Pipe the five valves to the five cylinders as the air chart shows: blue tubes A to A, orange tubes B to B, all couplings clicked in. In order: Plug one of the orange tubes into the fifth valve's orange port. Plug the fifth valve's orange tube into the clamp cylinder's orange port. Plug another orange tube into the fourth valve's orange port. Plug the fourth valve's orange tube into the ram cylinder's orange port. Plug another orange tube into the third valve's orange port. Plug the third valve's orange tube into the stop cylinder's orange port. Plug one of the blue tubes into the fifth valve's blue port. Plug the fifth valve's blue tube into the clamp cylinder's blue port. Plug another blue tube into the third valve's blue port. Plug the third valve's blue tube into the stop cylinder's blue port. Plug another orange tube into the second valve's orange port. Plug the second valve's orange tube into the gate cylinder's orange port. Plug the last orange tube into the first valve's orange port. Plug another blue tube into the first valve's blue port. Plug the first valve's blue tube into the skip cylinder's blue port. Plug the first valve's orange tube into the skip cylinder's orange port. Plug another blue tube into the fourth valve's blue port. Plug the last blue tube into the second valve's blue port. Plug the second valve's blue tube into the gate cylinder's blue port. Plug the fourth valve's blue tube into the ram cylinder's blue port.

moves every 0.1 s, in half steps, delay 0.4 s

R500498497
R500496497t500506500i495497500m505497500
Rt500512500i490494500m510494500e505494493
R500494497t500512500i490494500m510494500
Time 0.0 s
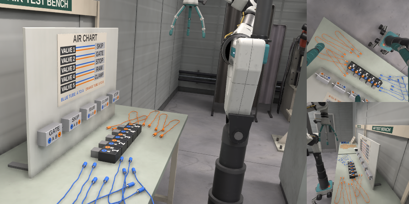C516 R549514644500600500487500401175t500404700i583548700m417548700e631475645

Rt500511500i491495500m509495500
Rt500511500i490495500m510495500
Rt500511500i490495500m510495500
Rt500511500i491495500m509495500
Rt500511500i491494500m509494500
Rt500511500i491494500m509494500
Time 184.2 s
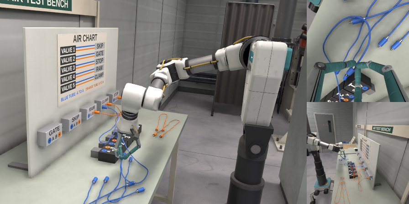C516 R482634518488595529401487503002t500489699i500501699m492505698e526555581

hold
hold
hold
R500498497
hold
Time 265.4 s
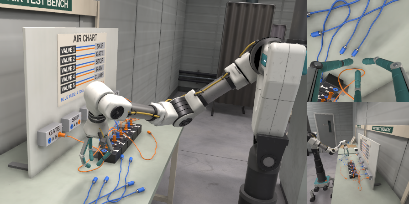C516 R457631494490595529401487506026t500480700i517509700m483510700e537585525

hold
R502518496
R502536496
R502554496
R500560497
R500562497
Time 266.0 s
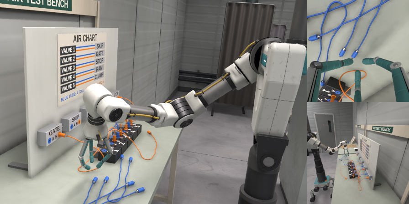C516 R457633494490595529401487511026t500480700i517509700m483510700e537586524

R502560499
R503552497500498500500
R503542497
R503526497
hold
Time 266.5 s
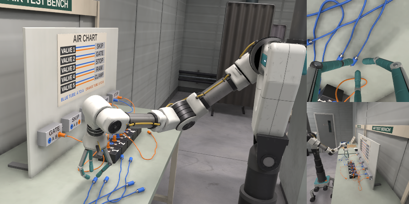C516 R457643494491595529401487511026t500480700i517509700m483510700e539588523

hold
R502500499
hold
hold
hold
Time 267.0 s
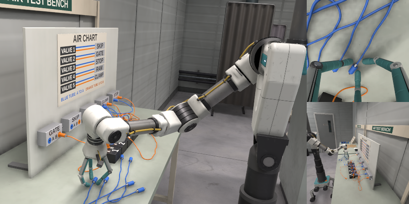C516 R457650494490595529401487510026t500480700i517509700m483510700e541590522

R502500499t500503500i497499500m503498500
R502502499t500505500i495497500m505497500
R502504499t500505500
Rt500505500i496497500m505497500
R502502496t500505500i496497500m505497500
Rt500499500i496497500m501500499
R500502497t500499500i496497500
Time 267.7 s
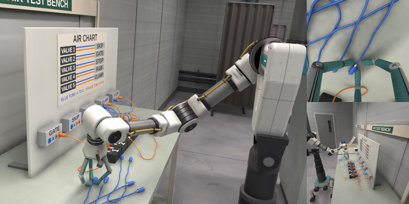C516 R457650494490595529401487510018t500484700i513508699m486508700e541590523

Ri496497500m500499499
Ri496497500
Ri495497500m500499500
Ri495497500
Ri495497500
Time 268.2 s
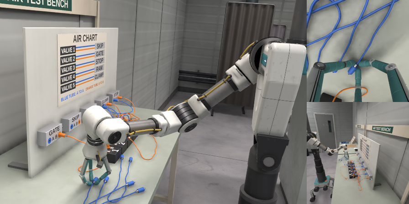C516 R457651494490595529401487510011t500487699i507504700m488508699e541590522

R503496497t500502500i496497498m504497499
R503490497t500510497i487492493m513492495
R503480497t500517494i479487488m522487491e492492506
R500468497t500514495i483490491m515491494
R500448497t500508497i488493494m508495497
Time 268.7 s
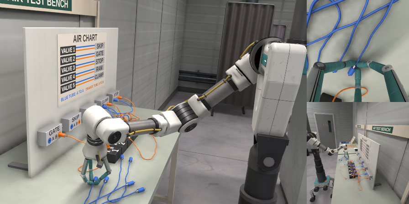C516 R457651494490595529401487510008t500487699i502502701m488507700e541590522

R502434499t500506498i491495496m504497498
R500418497
R502418499m505497498
R502436499
hold
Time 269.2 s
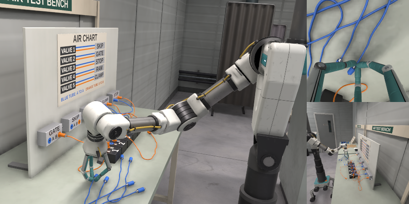C516 R457646494490595529401487510001t500489699i501501699m494504698e540589523

hold
hold
hold
hold
R503480497501508507500
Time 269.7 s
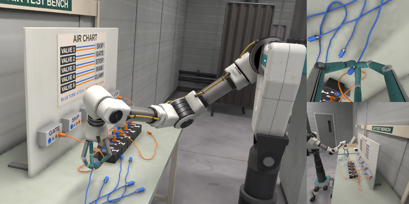C516 R457634494490595529401487510002t500489699i501501700m493504698e538586524

R504462502500514516500
R507448505499522524500e505502527
R509442511498528531500e502498548
R511444517494532534500e504494563
R513446521493534535500e508498562
R512450526491534536500e517504557
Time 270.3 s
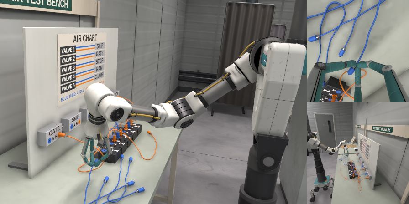C516 R457630494487595529402483514002t500489699i501501700m493504698e538586524

R513452531491534536500e523514549
R514456535490534538500e531520542
R514458538489532536500
R515464542487532537500
R515468545487532537500
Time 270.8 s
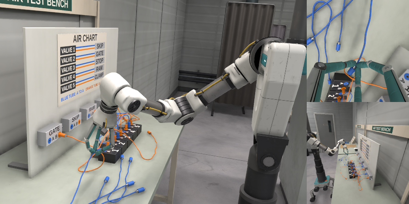C516 R458620499472591530414462535002t500489699i501501700m493504698e539587534

R515472548484530537500
R513474549484530537500
R514478551481528537500
R513480552480528538500
R513484555480528538500e565530545
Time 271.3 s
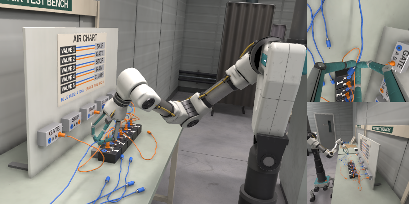C516 R459612507457585530436447556002t500489699i501501700m493504698e547592542

R511488556480528538500e569528544
R511492556477526538500e573526543
R510494555476524536500e579526540
R510496555474524538500e583526539
R508500556473522536500i491494496
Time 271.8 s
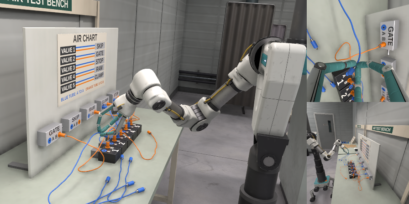C516 R461608518442576529462443573002t500489699i501501700m493504698e558598550

R507502557471522537500
R507506557471520537500
R507510557471520537500
R505514556470518536500
R506520553470518536500e596514520
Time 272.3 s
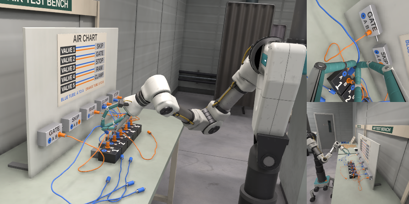C516 R461607529429565527489452587002t500489699i502501700m493504698e573603557

R505528549467516536500
R504538541467514536500
R504544536467512536500
R504552526469510532500
R504554517475508526500
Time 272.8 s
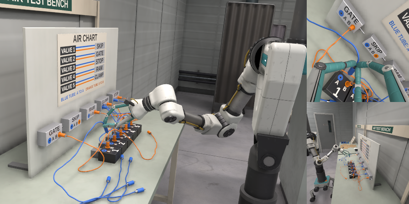C516 R461609540418552525510471595002t500489699i502501700m493504698e591607562

R503556510483506517500e550514473
R502550506
R501536502
hold
hold
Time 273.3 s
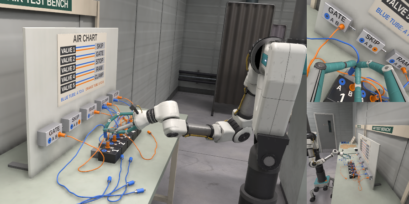C516 R461618547411539522522495598002t500489699i502501700m493504698e607611559

hold
hold
R502508499500500506500
R503520500499500508500
R503530500499500511500
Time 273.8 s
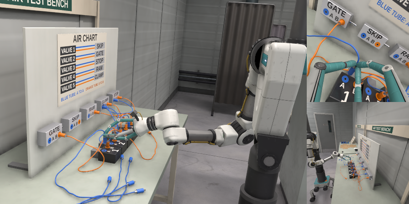C516 R461623547410537522523498597002t500489699i502501700m493504698e611612556

R504532499500500513500e529516454
R503528497e524516451
R503524495e519514455
R502516496e511510467
R502516499e509506479
Re505502490
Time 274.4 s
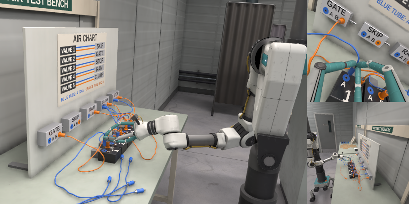C516 R461627548408533522523499597002t500489699i502501700m493504698e614614552

R502504499
hold
hold
R499498498498500491500
R497496500494500481500
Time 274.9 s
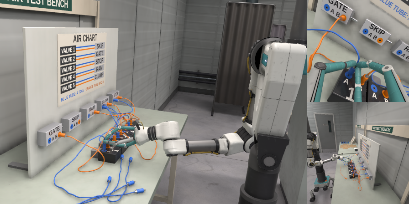C516 R461631548407531522523499597002t500489699i502501700m493504698e617616545

R496494501492500472500
R497496500492500470500
R502504496495498475500
R505512493
R506520495
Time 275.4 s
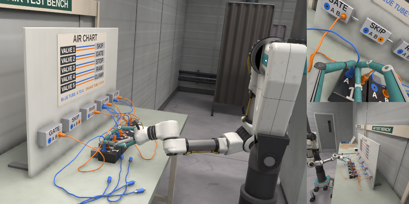C516 R461631548408534522523500597002t500489699i502501700m493504698e615615547

R506522498
R504522499
hold
R502514499
hold
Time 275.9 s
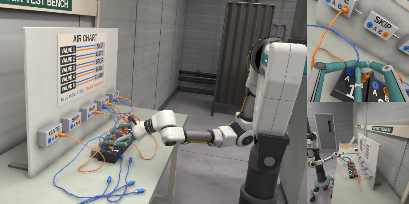C516 R461632548414546520522500598000t500489699i502501700m495504697e610613554

hold
R500504500e499498508
R498496501e496496511
R498490501e495496512
R497486500e495496510
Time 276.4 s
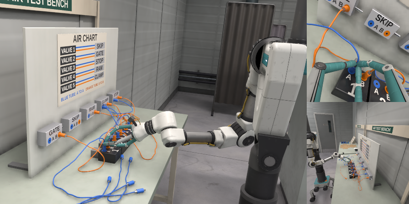C516 R461633547414546520522500598001t500489699i504501700m496504697e611613553

Re497496508
hold
Ri489494495
Rt500507498i488494494m506497498
Ri486493493m507496497
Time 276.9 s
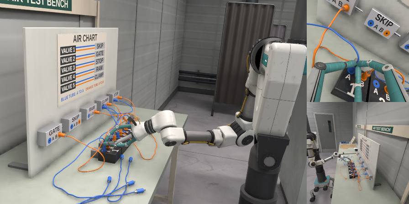C516 R461633548414547520522500598001t500489698i503501700m495504697e610613554

Rt500509498i485492493m509495497
Rt500509497i485492492m509495496
Rt500504498i492496495m504497498
Rt500496500i504503498m495502501
Rt500491501i513508499m489506502
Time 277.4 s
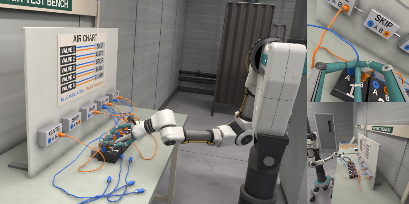C516 R461633548414548520522500598000t500490698i502501700m494503697e610613555

Rt500490501i515509500m490506502
Rt500493501
Ri504502501
hold
Rt500501500
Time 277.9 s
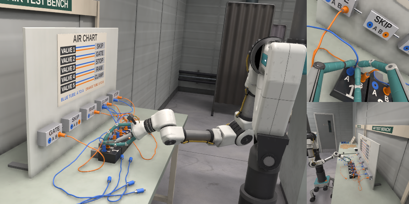C516 R461632548414547520522500598014t500485699i510506699m488507699e609613555

hold
R503496497
R512486495
R522474492
R531464490
R535458486502500499500
R535454483506494495500
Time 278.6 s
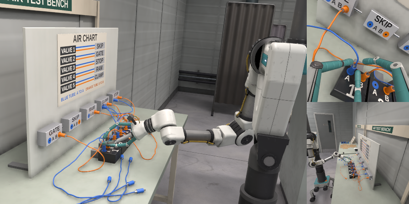C516 R461632548414547520522500598026t500481699i517510700m484509699e610613555

R533452480509488489500e501480547
R529450478516480481500e483468570
R525450474519474476500
R520452468524468472500
R514454461524466469500
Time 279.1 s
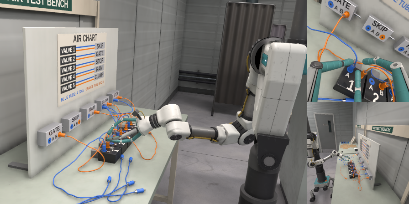C516 R467625546414548519521498598026t500481699i517510700m484509699e613612556

R508458457524466469500
R503462451524466469500
R497468447525466468500
R495472444527466469500e403464522
R492476444525466468500
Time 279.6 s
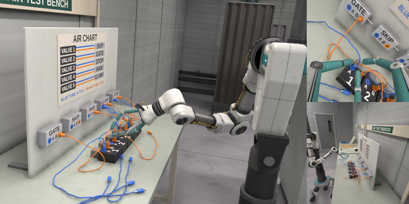C516 R471617540420559511501483599026t500481699i517510700m484509699e606606568

R490480442524466469500
R490484442524466469500
R491488440524466469500
R491492440524466469500
R489494438524466469500
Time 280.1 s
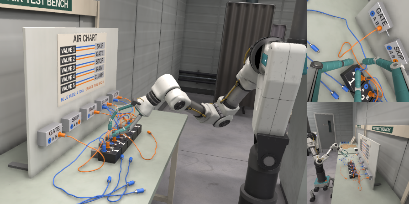C516 R471613530432573506474469592026t500481699i517510700m484509699e588600573

R489498438524466469500
R489500438525466471500
R491506440525466471500e416464466
R491510440524466469500
R490514442524466469500
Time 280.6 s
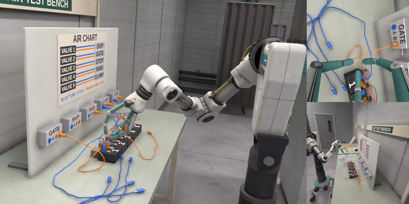C516 R470612518447585505448463577026t500481699i517510700m484509699e569594569

R490518442524466469500e425452464
R490524445525466471500e428442472
R491530450525466471500e428434477
R492536457525466471500e432432479
R493542461524466469500e437434478
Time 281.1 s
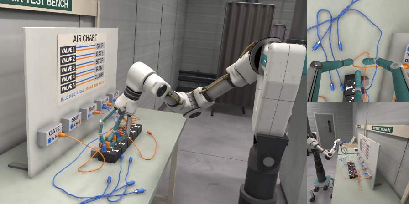C516 R469615507464593509425465556026t500481699i517510700m484509699e552587562

R492546470524466469500e441434474
R494550474522468471500e447438472
R496552483520472475500e455444472
R497552487516476479500e464452476
R499538493511484485500e477466485
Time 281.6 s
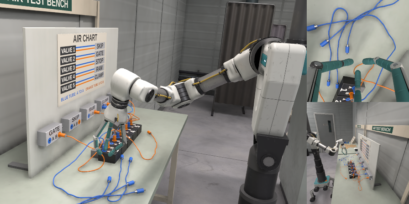C516 R468622499479596520408474531026t500481699i517510700m484509699e538576556

hold
hold
hold
hold
R512516498500492500500
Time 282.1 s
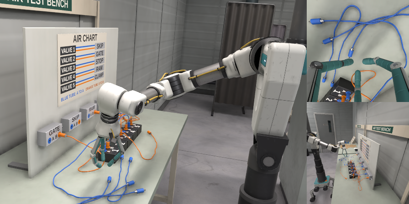C516 R467632497490595529402486512026t500481699i517510700m484509699e529565550

R520536499500486500500
R527554501501478502500
R527562501501476502500
R520564499501476502500
R514564498500476500500
R507554499
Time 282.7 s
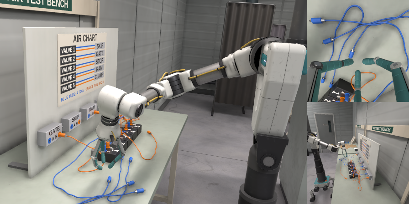C516 R468634497490595529401487508026t500481699i517510700m484509699e529565550

R504544499
R503526497
hold
hold
hold
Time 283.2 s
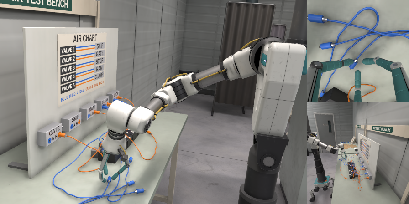C516 R472647497485595527401487493026t500481699i517510700m484509699e533570553

R502500499
hold
hold
R502502499i501500500
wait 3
Rt500505500i497497500m504498500
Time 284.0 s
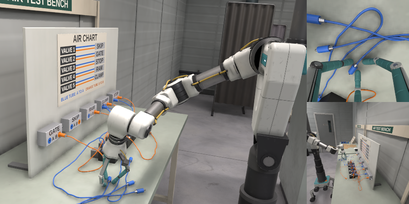C516 R472650497485595527401487492025t500481699i516510699m484509699e534571553

R502502499
R502504499t500505500m504498500
R500504497t500505500i497498501m504498500
Ri497498501m504498500
Rt500499500i497498501m499500500
R502504499i496497500
Ri496497500
Ri496497500
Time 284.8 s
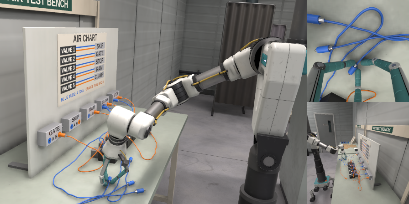C516 R472651497485595527401487492015t500487699i512507699m487508700e534572553

Ri496497500m500499500
Ri496497500
Ri496497500
R502498499i496496500e498492504
R502492499i495496500
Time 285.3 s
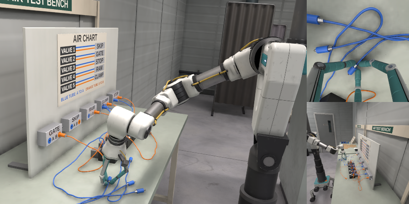C516 R472651497485595527401487492012t500487699i507505699m487508700e534572553

R502482499i498498499m502499499
R502468499t500507498i490494495m511494496
R502448499t500515495i483490490m519489492
R502432499t500511497i488492494m512493496
R500420497t500506498i493494496m503498499
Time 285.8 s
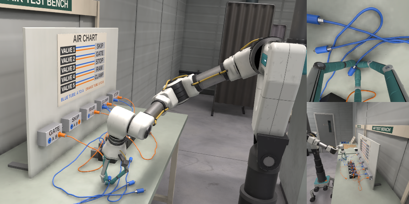C516 R472651497485595527401487492009t500487699i502502700m486508700e534571553

R502418496
R502436496i492494496
hold
hold
hold
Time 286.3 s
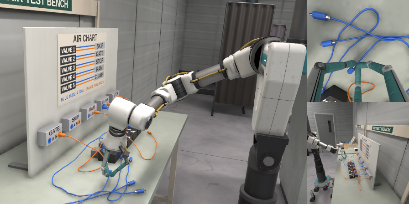C516 R472641497485595527401486492000t500489699i500501699m495503697e533568554

hold
hold
hold
hold
R502496496
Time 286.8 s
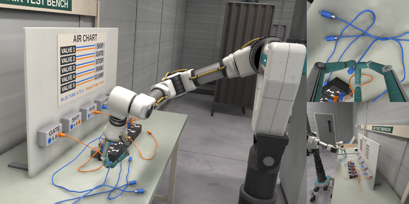C516 R472634497485595527401487492000t500489699i500501699m494504697e531565555

hold
hold
hold
R500470500503490500500e493478511
R498442504504480502500e490464519
R492418512506466500500e485438531
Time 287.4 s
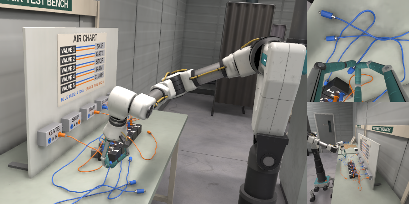C516 R472634497485595527401487492000t500489699i500501699m494504697e531565555

R487408522508458501500e484412543
R478408532510452499500e487402550
R471412540510450499500
R468420551510450499500
R464428557510450499500
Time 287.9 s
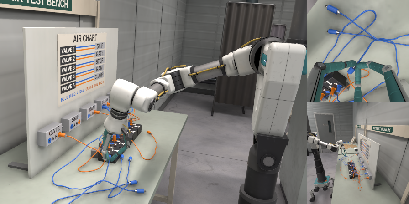C516 R471625498481595527403486480000t500489699i500501699m494504697e530561557

R459436566510450499500
R459446572510450499500
R458458580510450499500
R459470585510450499500
R463484589511450501500e549488563
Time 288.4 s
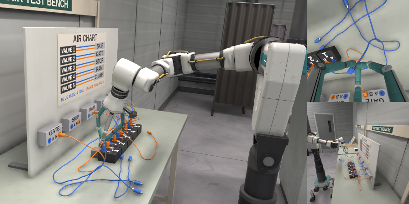C516 R464610507472593525415489448000t500489699i500501699m494504697e529544567

R466498592511448501500
R476516592511448501500
R483532591511448501500
R488548584511450501500
R483558575510450499500
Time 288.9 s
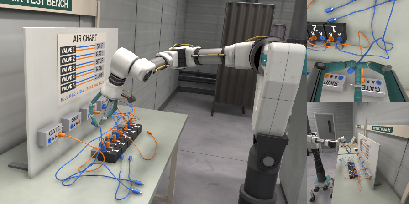C516 R455603523465591521437493422000t500489699i500501699m494504697e536537579

R469558563508456501500
R453552550507462502500
R446540535504476502500
R449528523
R465514511
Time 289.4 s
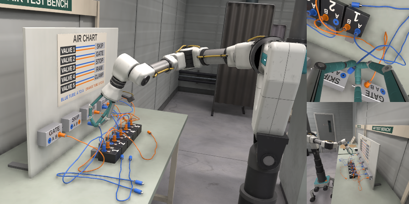C516 R450611540459590514467500405000t500489699i500501699m494503697e547538590

hold
hold
R500498497
hold
hold
